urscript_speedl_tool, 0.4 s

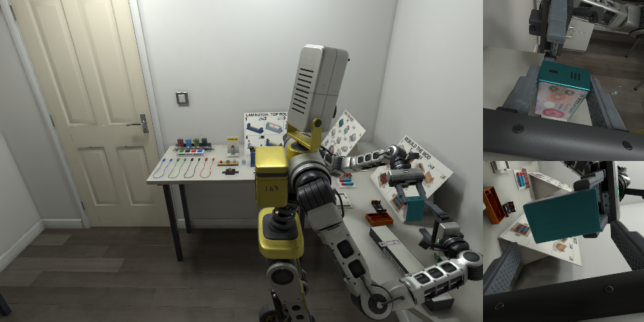R 594 627 762, 0 3 100, -9 -100 3, 105. L 578 593 819, -3 42 -90, -99 10 8, 54. Base. Camera 868, -2 45 89, 100 4 0

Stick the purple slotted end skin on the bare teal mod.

speedl(in_tool([0.085, -0.139, -0.170, 0.93, 0.14, 0.00]), a=5) # right
rq_move(127) # right
speedl(in_tool([0.002, -0.006, -0.003, 0.08, 0.00, -0.06]), a=5) # left
rq_move(154) # left
set_base([0.000, 0.000, 0.000])
